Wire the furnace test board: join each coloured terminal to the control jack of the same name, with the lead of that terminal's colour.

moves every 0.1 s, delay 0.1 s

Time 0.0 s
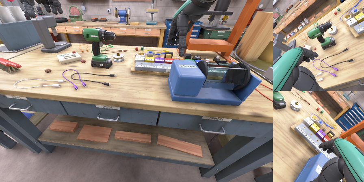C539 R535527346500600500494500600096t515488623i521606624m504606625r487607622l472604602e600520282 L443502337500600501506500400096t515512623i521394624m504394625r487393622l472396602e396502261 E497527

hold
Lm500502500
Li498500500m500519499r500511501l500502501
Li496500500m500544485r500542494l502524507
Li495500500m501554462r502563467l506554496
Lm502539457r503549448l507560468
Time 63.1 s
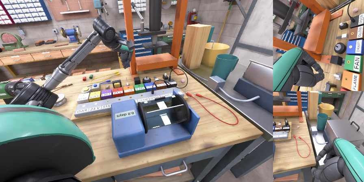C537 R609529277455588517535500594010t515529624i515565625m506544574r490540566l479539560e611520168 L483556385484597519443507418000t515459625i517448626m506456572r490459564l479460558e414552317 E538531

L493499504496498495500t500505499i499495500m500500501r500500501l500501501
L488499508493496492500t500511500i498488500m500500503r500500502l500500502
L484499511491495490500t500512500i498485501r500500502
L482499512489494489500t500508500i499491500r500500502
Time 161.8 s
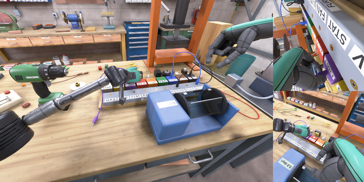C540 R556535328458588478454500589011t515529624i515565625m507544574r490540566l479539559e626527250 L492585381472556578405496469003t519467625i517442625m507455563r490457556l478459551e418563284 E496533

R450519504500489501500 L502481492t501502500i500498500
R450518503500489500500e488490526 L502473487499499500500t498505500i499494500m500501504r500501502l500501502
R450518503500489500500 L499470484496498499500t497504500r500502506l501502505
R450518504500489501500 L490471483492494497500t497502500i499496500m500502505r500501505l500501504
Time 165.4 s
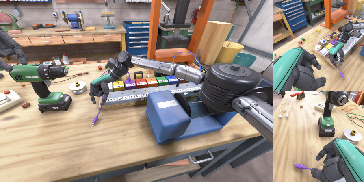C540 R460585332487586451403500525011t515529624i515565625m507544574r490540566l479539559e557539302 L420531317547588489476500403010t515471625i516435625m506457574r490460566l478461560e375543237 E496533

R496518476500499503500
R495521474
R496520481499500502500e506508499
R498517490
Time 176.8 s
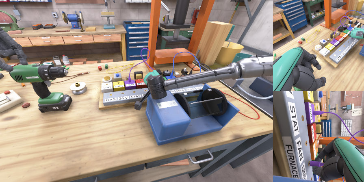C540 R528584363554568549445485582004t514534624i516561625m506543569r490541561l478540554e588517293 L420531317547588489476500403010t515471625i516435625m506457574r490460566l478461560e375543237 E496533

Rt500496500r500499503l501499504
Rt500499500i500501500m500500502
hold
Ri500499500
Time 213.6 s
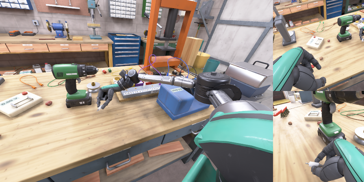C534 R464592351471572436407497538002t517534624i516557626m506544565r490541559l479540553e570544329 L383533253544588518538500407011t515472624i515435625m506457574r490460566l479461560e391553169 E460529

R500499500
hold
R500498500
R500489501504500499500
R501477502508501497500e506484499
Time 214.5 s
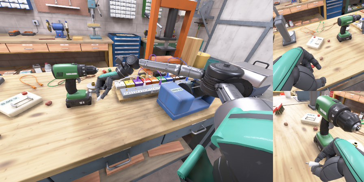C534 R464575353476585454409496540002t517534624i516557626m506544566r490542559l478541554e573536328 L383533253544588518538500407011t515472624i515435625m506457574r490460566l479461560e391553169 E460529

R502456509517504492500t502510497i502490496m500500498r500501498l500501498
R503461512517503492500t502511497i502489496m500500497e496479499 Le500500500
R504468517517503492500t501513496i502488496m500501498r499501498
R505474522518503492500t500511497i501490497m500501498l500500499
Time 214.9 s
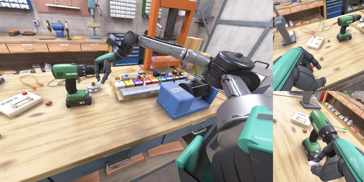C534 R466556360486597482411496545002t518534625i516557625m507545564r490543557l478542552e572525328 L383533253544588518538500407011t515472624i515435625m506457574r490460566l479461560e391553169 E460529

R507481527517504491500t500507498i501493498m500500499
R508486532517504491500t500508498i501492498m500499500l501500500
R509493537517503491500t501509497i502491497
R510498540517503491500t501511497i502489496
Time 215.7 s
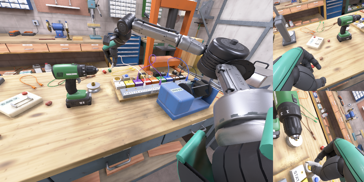C534 R474550392512595529415495552002t518535625i516557626m507545563r489543556l478542551e565519329 L383533253544588518538500407011t515472624i515435625m506457574r490460566l479461560e392553169 E460529

R507511532516503490500
R506516527515503490500
R503523519515503491500
R502530512514503492500
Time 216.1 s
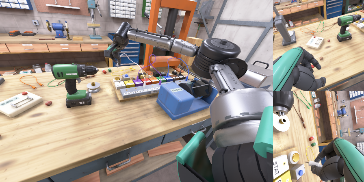C534 R478557407529582550417495556002t518535625i516557626m507545562r489543556l478542551e560520330 L383533253544588518538500407011t515472624i515435625m506457574r490460566l479461560e392553169 E460529

R500536505513503492500e493508503
R499538501511503493500t500508498i501491497e492506503
R499534499507501496500t500505499i501494498m500500501r500500501
R500529499503500498500m500499503r500499502l500499501
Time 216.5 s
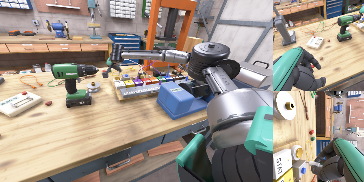C534 R478571408538570561419494558002t518534625i516557626m507545563r489543556l478542551e557524331 L383533253544588518538500407011t515472624i515435625m506457574r490460566l479461560e392553169 E460529

R500525500t500506498i501494498l500499502
R500520500m500499503r500499502
R500512500
hold
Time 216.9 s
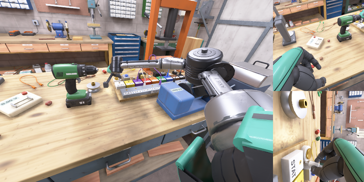C534 R478580409538569561419494558002t518534625i516557626m507544566r490542559l478541553e556527332 L383533253544588518538500407011t515472624i515435625m506457574r490460566l479461560e391553169 E460529

hold
hold
hold
R500500500500501497500
R500501500501501495500
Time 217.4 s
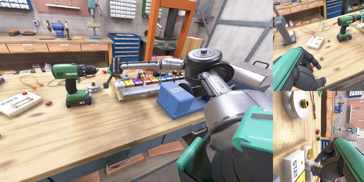C534 R478580409540569561419495558002t518534625i516557626m507544567r490542559l478541553e555527332 L383533253544588518538500407011t515472624i515435625m506457574r490460566l479461560e391553169 E460529

R499501501501500494500
R500502501501500494500
R500503500501500496500
R500504500
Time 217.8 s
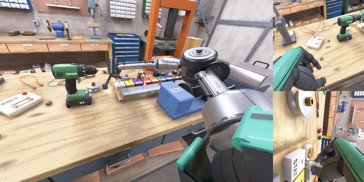C534 R478581409545564562419501558002t518534625i516557626m507544567r490542559l478541553e552527333 L383533253544588518538500407011t515472624i515435625m506457574r490460566l479461560e392553169 E460529

R500503500500500499500
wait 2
R500499500
hold
R500500499
R499501497
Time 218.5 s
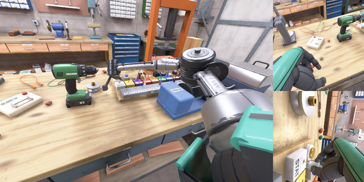C534 R478582409545564562419501558002t518534625i516557626m507544567r490542559l478541553e552527333 L383533253544588518538500407011t515472624i515435625m506457574r490460566l479461560e392553169 E460529

R500503498
R500503499
R500502500
hold
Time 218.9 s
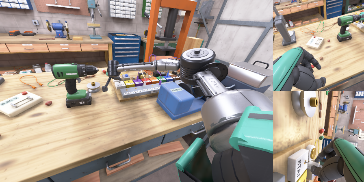C534 R478583408545564562419501558002t518534625i516557626m507544567r490542559l478541553e551528333 L383533253544588518538500407011t515472624i515435625m506457574r490460566l479461560e392553169 E460529

hold
R500500499t500508498i501493498l501500501
R500500498t501513496i502488496m500500499l501500500
R500502498t501514495i502487495m500501498r500501498l501501499
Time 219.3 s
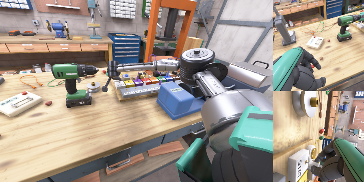C534 R478583408545564562419501558002t518534625i516557626m507544567r490542559l478540554e551528333 L383533253544588518538500407011t515472624i515435625m506457574r490460566l479461560e392553169 E460529

R501505498i502486495l500501498
R501507499t501514496m500501498r500501498
R502508499t501515495i503485494m500500498r500501498l500500499
R502509499t501518494i503482493
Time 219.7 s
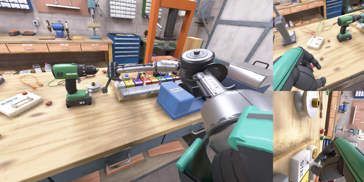C534 R478585408545564562419501558001t518535624i516557626m507545564r490543557l478541552e552528333 L383533253544588518538500407011t515472624i515435625m506457574r490460566l479461560e392553169 E460529

R503510500t502520492i504479491
R503512500t503523491i504477490e499500500
R504513500t504525490i505474488
Rt505527488i506472486
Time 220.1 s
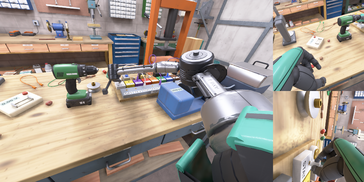C534 R478586408545564563419500558000t516536624i516557626m507545563r490543556l478541551e551528333 L383533253544588518538500407011t515472624i515435625m506457574r490460566l479461560e392553169 E460529

Rl500501499
R502506501
R500501500
R500497501
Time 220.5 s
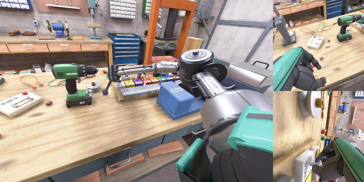C534 R478587408545564562419501558000t517537624i516557626m507545563r490543556l478542551e551528333 L383533253544588518538500407011t515472624i515435625m506457574r490460566l479461560e392553169 E460529

R500495501
R500495500t504523490i505475488
Rt502520492i504478490
R499496499t502523491i505476489
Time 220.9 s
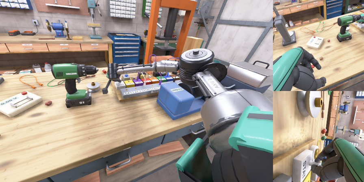C534 R478586408546564562419502558000t519536624i516557626m507545563r490543556l478542551e551528333 L383533253544588518538500407011t515472624i515435625m506457574r490460566l479461560e392553169 E460529

Rt502525489i505473487
Rt501520492i503478490
Rt500507498i501493498
Rt500499500i500501500
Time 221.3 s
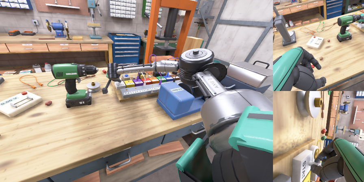C534 R478586408546564562419502558000t520536624i517556626m507545563r490543556l478542551e551528333 L383533253544588518538500407011t515472624i515435625m506457574r490460566l479461560e392553169 E460529

Rt499499500i498502500
Rt499498500
Rt499498500i499503500
Rt499495500i500506500m500500502r500499501l500499501
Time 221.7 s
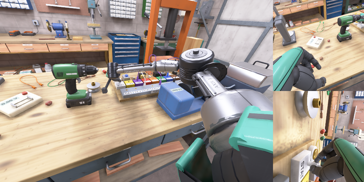C534 R478585408545564562419501558003t520534624i516558626m507545563r490543556l478542551e551528333 L383533253544588518538500407011t515472624i515435625m506457574r490460566l479461560e392553169 E460529

Rt497496500i499506500m500498504r500500503l501497503
Rm500499507r500499504l501497504
Rt497499500m500500504r500497505l501499505
Rm500500502r500498506l501500503
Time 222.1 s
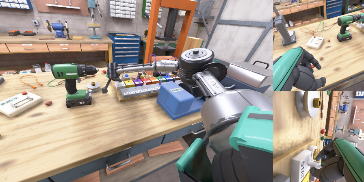C534 R478585408545564562419501558010t517529625i516565626m507543569r490542560l478539554e551528333 L383533253544588518538500407011t515472624i515435625m506457574r490460566l479461560e392553169 E460529

R501501500m499500502
R501501501t499500500r500500502l500500502
R501499501496500504500m500500502r500500502
R501496501492500507500m500500502l500500502
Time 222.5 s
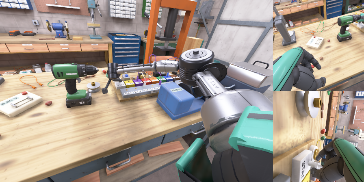C534 R478585408545565561419501558010t515529625i515565626m506543571r490540564l478539557e552528333 L383533253544588518538500407011t515472624i515435625m506457574r490460566l479461560e392553169 E460529

R503494502490500509500m500500502
R503495503489500511500m500500502l501500501
R502495503488500512500m500501502
R503495503488500512500
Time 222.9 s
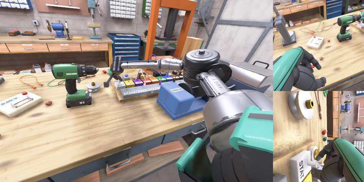C534 R478584408536577552419499558010t515529625i515565626m506543573r490540566l479539559e555528332 L383533253544588518538500407011t515472624i515435625m506457574r490460566l479461560e391553169 E460529

R503494503488499512500
R503495503488499512500
R502495503488499512500
R503495503488500511500e504499499
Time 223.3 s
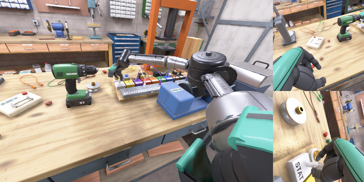C534 R479583409521591537419495558010t515529625i515565626m506544574r490540566l479539559e559529332 L383533253544588518538500407011t515472624i515435625m506457574r490460566l479461560e391553169 E460529

R502496502489499510500
R501496502492499508500
R501498501495500505500
hold
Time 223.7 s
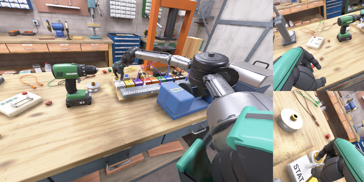C534 R479581409506598521419492558010t515529625i515565626m506544574r490540566l479539559e561530332 L383533253544588518538500407011t515472624i515435625m506457574r490460566l479461560e391553169 E460529

hold
hold
R501501501
R502503501t500503500i500495500
Rt500505500i500493500
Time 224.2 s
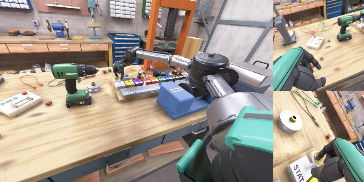C534 R479581410505598520419492558010t515529625i515565626m506544574r490540566l479539559e561530332 L383533253544588518538500407011t515472624i515435625m506457574r490460566l479461560e392553169 E460529

Rt500505500i501493500
Rt500505500i501492500
Rt500505500i501493500
Rt500505500i501492498
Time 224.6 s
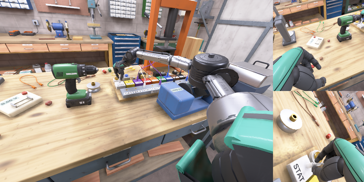C534 R479582410505598520419492558000t515535625i516556627m506544574r490540566l479539559e561530332 L383533253544588518538500407011t515472624i515435625m506457574r490460566l479461560e391553169 E460529

Rt500502499
R500500499t500507498i501490497m500500499r500500499l500500499
R499500498t501511496i502487496m500500497r500500497l500500497
R500502498
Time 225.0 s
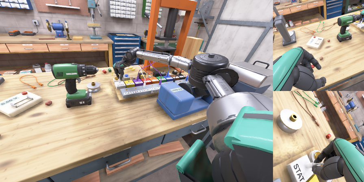C534 R479582409505598521419492558000t515536625i516553626m506544573r490540565l479539558e561530332 L383533253544588518538500407011t515472624i515435625m506457574r490460566l479461560e391553169 E460529

R500505499m500500497r500500497l501501497
R501507499t501511496i502487495m500500497r500500497
R501509499m500500497l501501498
R501511499t502511497m500500497r500500497l500500498
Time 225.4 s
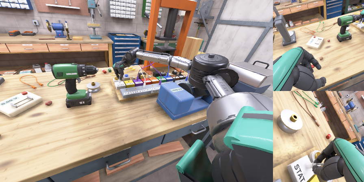C534 R479582410504598521419491558000t514536624i516553626m506544570r490540562l479540555e561530332 L383533253544588518538500407011t515472624i515435625m506457574r490460566l479461560e391553169 E460529

R501513500m500500497l500500498
R502515500m500500497r500501497l500500498
R502517500
Rm500500497r500501498l500501499
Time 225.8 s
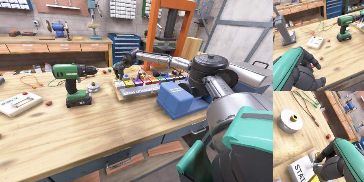C534 R479583410504598522419490558000t513537624i516553626m506544566r490541559l479540553e561531332 L383533253544588518538500407011t515472624i515435625m506457574r490460566l479461560e391553170 E460529

Rt503509498i502487496m500501498l500501499
R501513500t503507498i502489496m500500499r499501499l500501500
R501509500m500500501r500501501l500500501
R501505500
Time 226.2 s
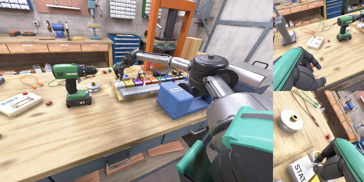C534 R479582410504598522419490558000t513537624i516554626m506545564r490542557l478542552e561531332 L383533253544588518538500407011t515472624i515435625m506457574r490460566l479461560e391553169 E460529

R501502500t503509498i502487496
R501502499t503511497i502486495r500500499
R500502499
Rm500500499r499501498l500500499
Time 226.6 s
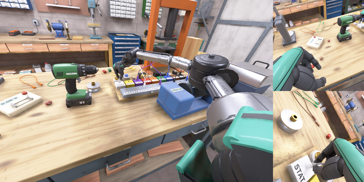C534 R479582409505598521419491558000t513537624i516553626m506544564r490542558l478541552e561530332 L383533253544588518538500407011t515472624i515435625m506457574r490460566l479461560e392553169 E460529

hold
hold
Rt502506498i501492497m500500502r500499502l501500501
Rt502498499i500504499m500500506r501496504l501499504
Rt502493500i499511500m500500506r500498508l501498507
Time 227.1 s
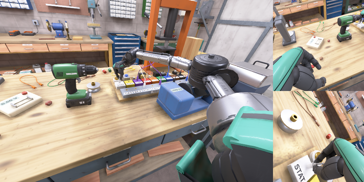C534 R479582409505598521419492558000t514536624i516555626m506544566r490541558l478541553e561530332 L383533253544588518538500407011t515472624i515435625m506457574r490460566l479461560e391553169 E460529

Rt502492500i499511499m500500505r500499507
Rt501493501l500499504
Rt500497500i499503500m500500503r500500502
Rt499500500m500500503
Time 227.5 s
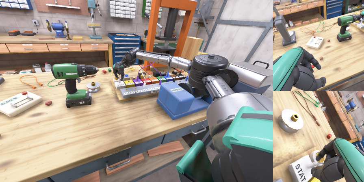C534 R479583409505598520419492558011t515528624i515565625m506544571r490540565l478539559e561531332 L383533253544588518538500407011t515472624i515435625m506457574r490460566l479461560e391553169 E460529

Rt500501500i500499500m500500504
Rm499499504
R500499500i500499500
R500497500
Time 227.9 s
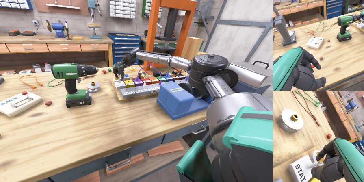C534 R479583409505598520419492558010t515529624i515564625m506543575r490540566l478539560e561531332 L383533253544588518538500407011t515472624i515435625m506457574r490460566l479461560e391553169 E460529

R500496500
R500497500
Rm500500499
hold
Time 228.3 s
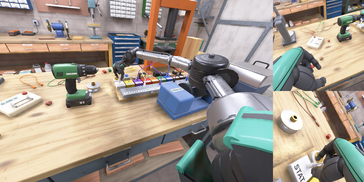C534 R479581409505598520419492558010t515529624i515564625m506543576r490540566l478539560e561530332 L383533253544588518538500407011t515472624i515435625m506457574r490460566l479461560e391553169 E460529

hold
Rm500500499
Rt500499500
hold
Ri500501500
R500499500
hold
R499493497
R496485494
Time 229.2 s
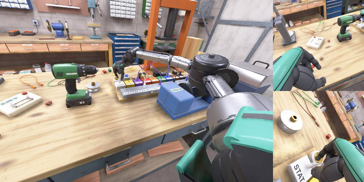C534 R479581409505598520419492558011t515528624i515565625m506543574r490540566l478539560e561530332 L383533253544588518538500407011t515472624i515435625m506457574r490460566l479461560e391553169 E460529

R494478491
R494473490
R498466491e502486498
R503458493e504485497
